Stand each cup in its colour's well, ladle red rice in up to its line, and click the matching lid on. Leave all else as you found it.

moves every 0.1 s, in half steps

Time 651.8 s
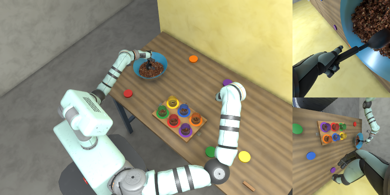C556 R560737396560576524426542552026t513520604i517559605m504559605e531723313 L468781524533537587407496537000t555420566i519466551m504465546e386784444

L526510475495500496500e519510487
L527502473495500493500e520508488
L525498476494500492500e520506488
L522498480491500490500
L516498484487500484500
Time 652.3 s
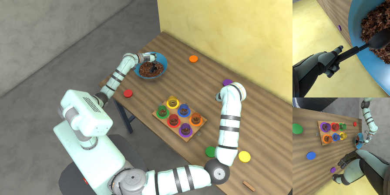C556 R560737396560576524426542552026t513520604i517559605m504559605e531723313 L475782518536540584407506537000t555420566i519466551m504465546e391786440

L508498491484500479500
L494494501479500475500
L486488507478500474500
L491478505482500477500
L498468499489500485500
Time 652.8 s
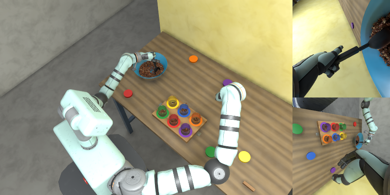C556 R560737396560577524426542552026t513520604i517559605m504559605e531723313 L474779518545546577411531534000t555420567i519466551m504465546e390786440

L501452496497500495500
L498442499502500501500e511486515
L484440510500500497500
L469446521492500491500
L465460523481502479500
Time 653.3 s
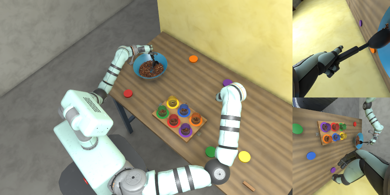C556 R560737396560577524426542552026t513520604i517559605m504559605e531723313 L470766521548547574413537532000t555420566i519466551m504465546e389782445

L467478517473506470500
L488496493470514467500
L512508463472522469500
L538514433478528476500e522516477
L559516411483534486500e532518474
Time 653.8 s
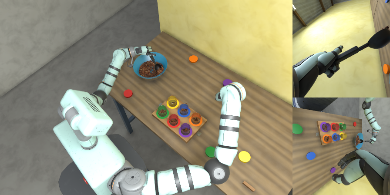C556 R560737396560576524426542552026t513520604i517559605m504559605e531723313 L474767512572548551433566534000t555420566i519466551m504465546e389784443

L571514395491538492500e533514476
L578512385497538497500e535510477
L580506382500538500500
L577506382504536501500
L566504393512530505500
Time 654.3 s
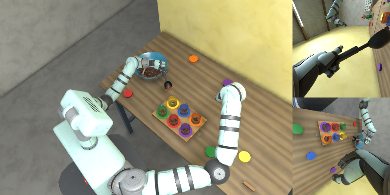C556 R560737396560577524426542552026t513520604i517559605m504559605e531723313 L495771481585547524448567553000t555420566i519466551m504465546e398787436

L550498409522522508500
L532492428535514511500
L518486444542506512500
L511482452542502512500e507500498
L509480455541500510500e510500498
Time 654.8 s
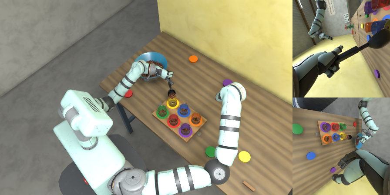C556 R560737396560577524426542552026t513520604i517559605m504559605e531723313 L503768464582546534447538576000t555420566i519466551m504465546e401788434

L509480455538500511500e508498499
L510482454538502511500e510496501
L510486454538502511500e513496497
L510488454538500511500
L510492454539500509500
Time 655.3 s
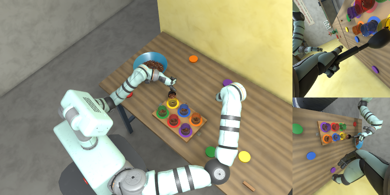C556 R560737396560577524426542552026t513520604i517559605m504559605e531723313 L506765452578539550445503584000t555420566i519466551m504465546e403787433

L510496451541502510500
L510500451539500512500
L511504452538500511500
L511508452538500511500e521504478
L510508454536500509500
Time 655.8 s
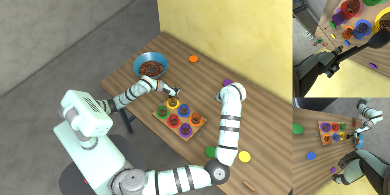C556 R560737396560577524426542552026t513520604i517559605m504559605e531723313 L509766440574525562447466578000t555420566i519466551m504465546e407788429

L506498461530500507500
L502484478522500505500e513486513
L487470518506496502500e500474541
L470460558491490498500
L453464594484484492500
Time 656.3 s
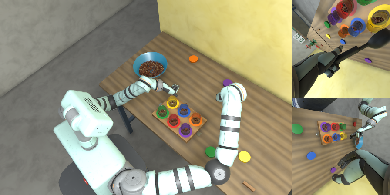C556 R560738396560577524426541552026t513520604i517559605m504559605e531723313 L506760444570521568443459572000t555420566i519466551m504465546e408785434

L440476619483480489500
L432486628485478490500e445498532
L431490630486476491500e448498525
L429494629486476491500e451494524
L428494630485476490500e454490524
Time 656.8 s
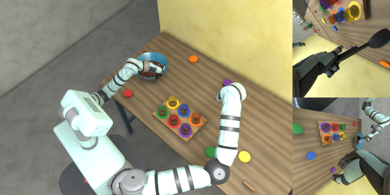C556 R560737396560576524426542552026t513520604i517559605m504559605e531723313 L488758480557526578426475563000t555420566i519466551m504465546e393783443

L428494630485474490500e461488522
L427496629486474491500e466484522
L425498628486476491500e472482521
L425498625486476491500e478478523
L426498620486476491500e485474524
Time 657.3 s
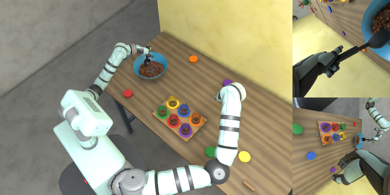C556 R560737396560576524426542552026t513520604i517559605m504559605e531723313 L467758516542533585412490547000t555420566i519466551m504465546e384778450

L432498610488478493500e492474522
L448498581491482495500
L468500551495488496500
L484498523
L495498503500498500500
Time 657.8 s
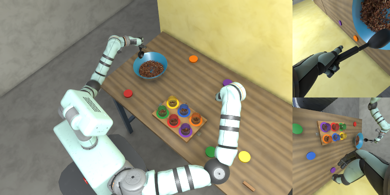C556 R560737396560576524426542552026t513520604i517559605m504559605e531723313 L456759533534537586407497538000t555420566i519466551m504465546e382773454

L500496497500498500500
hold
hold
hold
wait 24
L498498499
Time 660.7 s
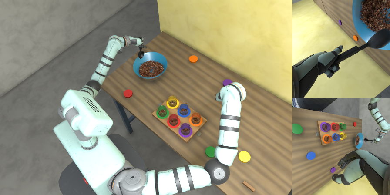C556 R560737396560576524426542552026t513520604i517559605m504559605e531723313 L457759533533537587407497537000t555420566i519466551m504465546e382773454

L498510499
L500526497
L501546496502500501500
L502564494
L505568491502500501500
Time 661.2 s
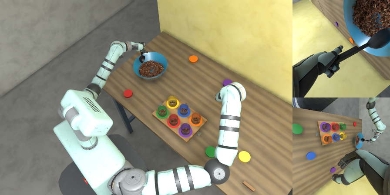C556 R560737396560577524426542552026t513520604i517559605m504559605e531723313 L457771533533537587407496537000t555420566i519466551m504465546e381777451

L509560486e512524476
L514546483e518520478
L521530478
L526518475
L531506472
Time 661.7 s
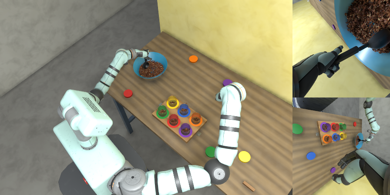C556 R560737396560577524426542552026t513520604i517559605m504559605e531723313 L463781528533536587407496537000t555420566i519466551m504465546e384783445

L533500470498500499500
L533498470497500497500
L530496470495500496500
L530496470495500493500
L527496473494500492500
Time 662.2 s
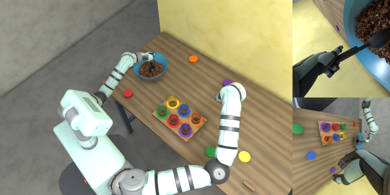C556 R560737396560576524426542552026t513520604i517559605m504559605e531723313 L472782520534538586407500537000t555420566i519466551m504465546e389785441

L524498478491500490500
L516498484487500484500e517508488
L508498491485500480500e513508490
L497494500481500476500e503502497
L488490508476500472500
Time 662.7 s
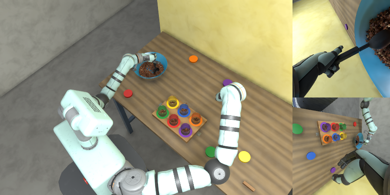C556 R560737396560576524426542552026t513520604i517559605m504559605e531723313 L475782518541544580409521535000t555420567i519466551m504465546e391787439

L491480505481500476500
L496468499487500484500
L501452496497500495500
L498442499503500503500
L485440508500500500500
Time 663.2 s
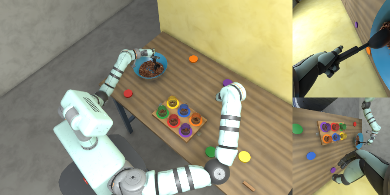C556 R560737396560577524426542552026t513520604i517559605m504559605e531723313 L474771519545546577411531534000t555420566i519466551m504465546e391784442

L471446520492500491500e498482522
L465460523482502477500
L469476518474504468500
L487494494470512467500
L509508464470522470500
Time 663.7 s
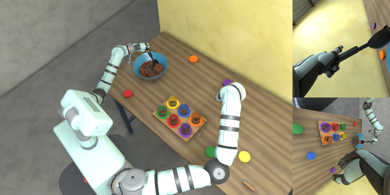C556 R560737396560576524426542552026t513520604i517559605m504559605e531723313 L468765521561548563424557530000t555420566i519466551m504465546e388782445

L535514436477530478500
L556514414484534484500
L570514397489536491500e536514473
L578512385495538496500
L581508380500538500500
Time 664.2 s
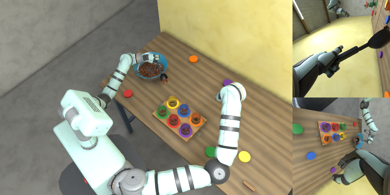C556 R560737396560577524426542552026t513520604i517559605m504559605e531723313 L487770494582547534442569544000t555420566i519466551m504465546e394787438

L579506381504538501500
L567502392512532505500
L550500409522522508500
L532492428534512510500
L519486443542506512500e511502493
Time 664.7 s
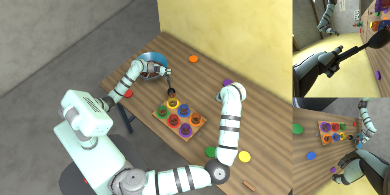C556 R560738396560577524426542552026t513520604i517559605m504559605e531723313 L501770469584547526449553568000t555420566i519466551m504465546e401788434

L511482452542502512500
L509480455541502510500
L509480455541500510500
L510482454539500512500
L510486454538500511500
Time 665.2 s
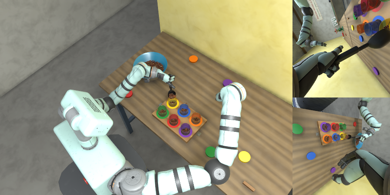C556 R560737396560577524426542552026t513520604i517559605m504559605e531723313 L504766457579543544445517582000t555420566i519466551m504465546e402788433

L510488454538502511500e518498491
L510492454538502511500
L511496452539500509500
L511500452539500509500
L510502451539500512500
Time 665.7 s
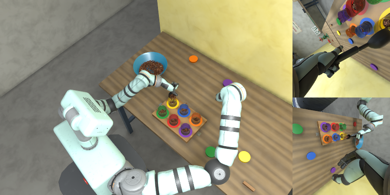C556 R560738396560577524426542552026t513520604i517559605m504559605e531723313 L508765445576531558446481582000t555420566i519466551m504465546e406788430

L510508451539500512500
L510508454536500509500e514498493
L508500462529500509500e511488509
L501486480520500507500e511484515
L486470517504496501500e503486521
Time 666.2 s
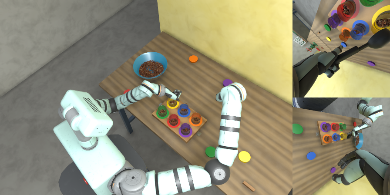C556 R560737396560577524426541552026t513520604i517559605m504559605e531723313 L510765437573520565448455572000t555420566i519466551m504465546e409787430

L471458557493490496500e491486529
L454464592486484491500e472490534
L441476618485480490500e453496534
L432486628485478490500e446496533
L430490631485476490500e446494530
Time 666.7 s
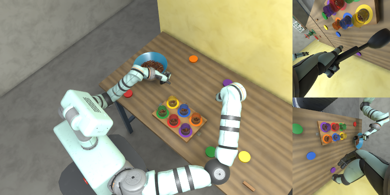C556 R560737396560577524426541552026t513520604i517559605m504559605e531723313 L495758466563524574433469567000t555420566i519466551m504465546e400784439

L428494630485476490500e450494526
L428496630486476491500e455490525
L428494630486476491500e461486525
L427496629486474491500e467484524
L425496628486474491500e472482524
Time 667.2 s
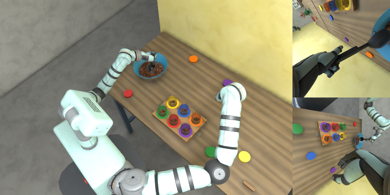C556 R560738396560577524426542552026t513520604i517559605m504559605e531723313 L475758502548530582417484554000t555420566i519466551m504465546e387781446

L425496625486476491500e480478525
L426498620486476491500e485474524
L432500610488478493500e492472522
L448498581491482495500
L465498551494488495500
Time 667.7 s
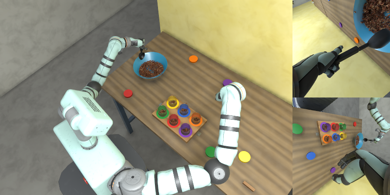C556 R560737396560576524426542552026t513520604i517559605m504559605e531723313 L458758531535537586408496539000t555420566i519466551m504465546e383774453

L484498523
L496496505500496500500
hold
hold
hold
hold
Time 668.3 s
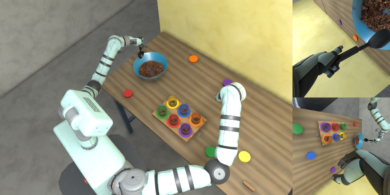C556 R560737396560576524426542552026t513520604i517559605m504559605e531723313 L456759533533537587407497537000t555420566i519466551m504465546e383773453

hold
hold
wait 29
R486506507495502496500
R471518520489502494500
R448532537481504489500
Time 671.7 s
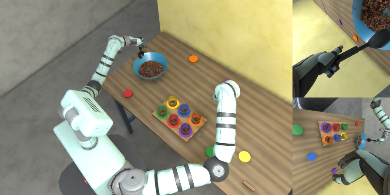C556 R556741399563576519428547551026t513520604i517559605m504559605e531723316 L457758533533537587407497537000t555420566i519466551m504465546e383773453

R428546552473506485500
R417552559470506483500
R415556562468506482500
R416556560468506482500
R424550554472506484500
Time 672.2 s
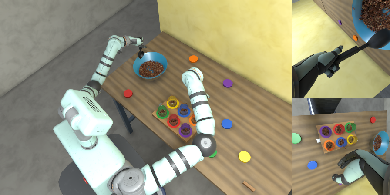C556 R534756415575566493441571537026t513520604i517559605m504559605e524721338 L456759533533537587407497537000t555420566i519466551m504465546e383773453

R441536539479504488500
R462522523486502491500
R482510509
hold
R499498494
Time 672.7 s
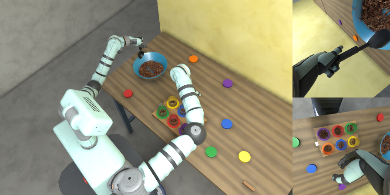C556 R528761420578561486445577531026t513520604i517559605m504559605e516721350 L456759533533537587407497537000t555420566i519466551m504465546e383773453

R501498496500500500500
hold
hold
R498496496
hold
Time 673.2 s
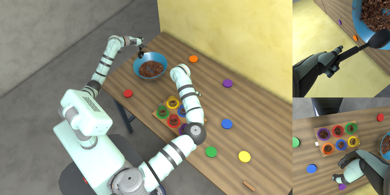C556 R528761420578561486445578531026t513520604i517559605m504559605e516721350 L456759533533537587407497537000t555420566i519466551m504465546e383773453

hold
hold
hold
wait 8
R488498505
R473498517
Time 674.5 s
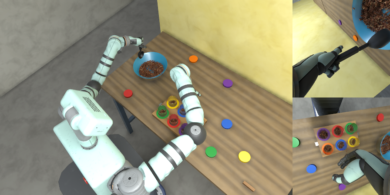C556 R527761421578561486445578531026t513520604i517559605m504559605e515721351 L456759533533537587407497537000t555420566i519466551m504465546e383773453

R457496529
R446496536
R452496530
R466498519
R484496507
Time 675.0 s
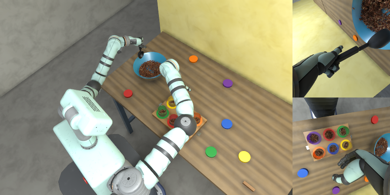C556 R515761430578561486445578531026t513520604i517559605m504559605e507720359 L456759533533537587407497537000t555420566i519466551m504465546e383773453

hold
hold
hold
hold
hold
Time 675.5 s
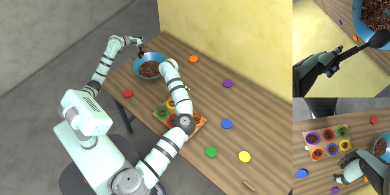C556 R515761430578561486445578531026t513520604i517559605m504559605e507720360 L456759533533537587407497537000t555420566i519466551m504465546e383773453

hold
hold
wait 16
R514490486504500501500 L495496493500490500500
R531480472509498505500 L489498488500478500500
R554468454515496510500e556508440 L484502482502468501500
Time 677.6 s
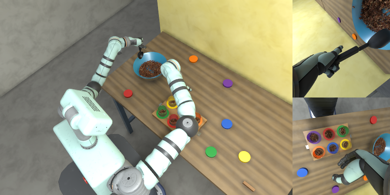C556 R518759428577562489444576533026t513520604i517559605m504559605e511720356 L455759533526537589404497529000t555420566i519466551m504465546e383775452

R574458439521496512500 L480510478502460501500
R586454428525496513500 L483528480502466501500
R590450426526496516500 L489548485502476501500e518540460
R591450428524496515500 L498564490502486501500
R590450429525494513500 L506570492
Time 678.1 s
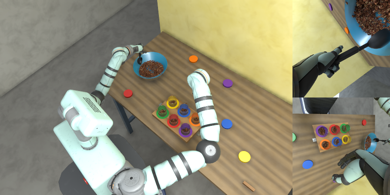C556 R541747410568573508433558546026t513520604i517559605m504559605e527722330 L451770529502537593400496504000t555420566i519466551m504465546e385785442

R586452431525494513500 L518560491
R578456435521496512500 L526544488
R561466449515498510500 L533526486
R540478468510498506500 L540514484
R518488484506500502500 L543506483498500499500
